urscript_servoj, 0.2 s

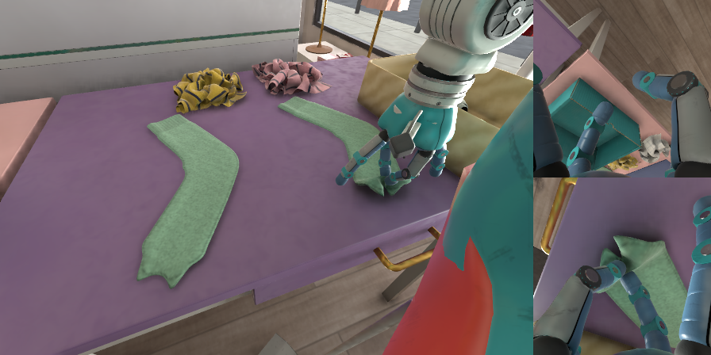R joints -15 78 -24 143 52 -78 92, 179 -372 837, -1 1 -100, 79 -62 -1, 0, tips 0 -5 124, 76 0 122, 0 7 123, -76 0 122. L joints 68 77 -38 144 111 -101 65, 267 266 1102, 1 1 -100, -94 33 -1, 30, tips 0 22 123, 95 0 110, 0 -21 123, -93 0 111. Torso joints 490. Base. Head -45 45. Camera 133 -57 1086, 50 -50 -71, -71 -71 0
servoj([-0.2590, 1.3578, -0.4187, 2.5035, 0.9018, -1.3560, 1.6116]) # right
rq_move(255) # right
set_thumb([0.000, -0.005, 0.124]) # right
set_index([0.076, 0.000, 0.122]) # right
set_middle([0.000, 0.007, 0.123]) # right
set_ring([-0.076, 0.000, 0.122]) # right
servoj([1.1825, 1.3482, -0.6635, 2.5105, 1.9383, -1.7615, 1.1347]) # left
rq_move(195) # left
set_thumb([0.000, 0.022, 0.123]) # left
set_index([0.095, 0.000, 0.110]) # left
set_middle([0.000, -0.021, 0.123]) # left
set_ring([-0.093, 0.000, 0.111]) # left
set_torso([0.490])
set_base([0.000, 0.000, 0.0000])
set_head([-0.7852, 0.7838])

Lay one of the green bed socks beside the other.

servoj([-0.2428, 1.4047, -0.3652, 2.5122, 0.9842, -1.3564, 1.6079]) # right
rq_move(254) # right
set_thumb([0.000, 0.022, 0.104]) # right
set_middle([0.000, -0.027, 0.094]) # right
set_index([0.097, 0.000, 0.108]) # left
set_ring([-0.096, 0.000, 0.108]) # left
set_base([0.000, 0.000, 0.0002])
set_head([-0.7869, 0.7816])
